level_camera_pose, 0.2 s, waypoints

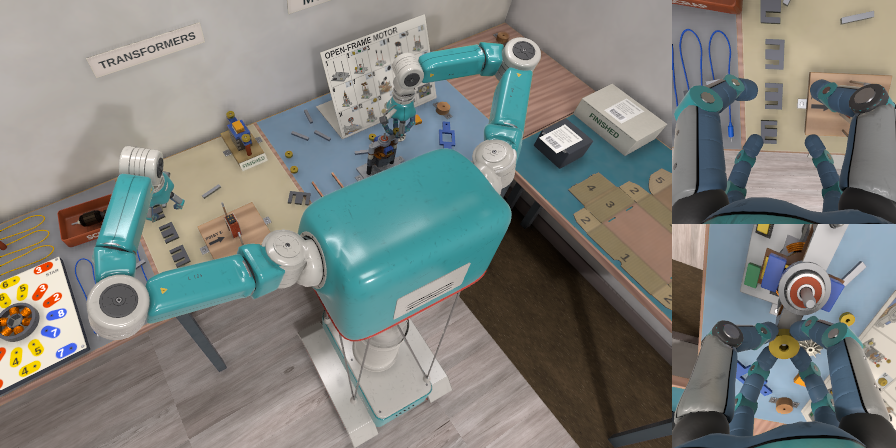R 191 977 955, -1 100 -1, -11 1 99, 19, tips 0 -16 122, 16 0 123, 0 16 122, -16 0 123. L -416 898 638, -18 95 26, 23 -22 95, 60, tips 0 37 123, 37 0 123, 0 -37 123, -37 0 123. Base. Camera 1128, 1 84 54, 100 -1 0
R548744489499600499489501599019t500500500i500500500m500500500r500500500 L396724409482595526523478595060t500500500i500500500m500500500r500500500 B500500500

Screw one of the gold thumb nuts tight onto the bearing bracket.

R548744489499600499540501592004t500511494i481500490m499483491r519500489 L396725409482595526523478595060t500501501
